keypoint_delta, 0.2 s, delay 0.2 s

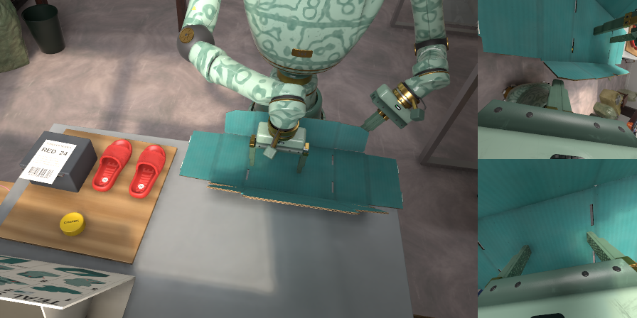R 124 743 606, 0 100 0, -99 0 16, 110. L 362 717 709, -60 78 -16, -78 -54 31, 0. Base. Camera 1557, 3 77 64, 100 -4 0

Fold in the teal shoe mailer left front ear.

R499511501506501501496500501 L492491449487490512493498509 B500500500
